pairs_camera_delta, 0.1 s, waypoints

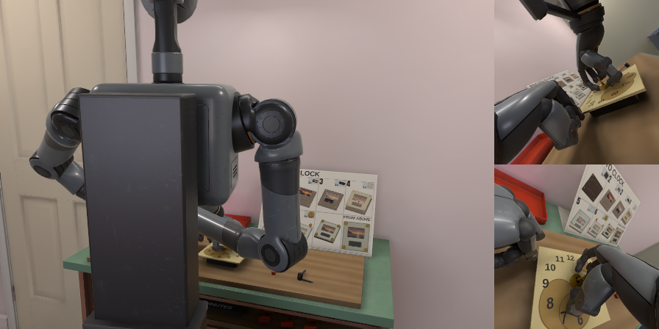R -61 271 1286, -1 98 21, 83 -11 55, 19, tips 17 22 108, 26 71 109, 6 43 75, -13 40 66. L -126 254 1365, 60 76 24, -79 62 3, 0, tips 23 -44 81, 23 -47 124, 6 -44 75, -13 -40 67. Base. Camera 1406, 1 -98 -21

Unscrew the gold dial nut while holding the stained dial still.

R: position x=+1 y=-1 z=+0 grip=-7 thumb thumb_x=+0 thumb_y=+5 thumb_z=+0 index index_x=-1 index_y=-5 index_z=+0 middle middle_x=+0 middle_y=+0 middle_z=+0 ring ring_x=+0 ring_y=+0 ring_z=+0 | L: position x=+0 y=+0 z=+0 rotation rx=+0.1 ry=+0.1 rz=-0.4 thumb thumb_x=+0 thumb_y=+0 thumb_z=+0 index index_x=+0 index_y=-1 index_z=+0 middle middle_x=+0 middle_y=+0 middle_z=+0 ring ring_x=+0 ring_y=+0 ring_z=+0 | base forward=+0 left=+0 turn_left=+0.0
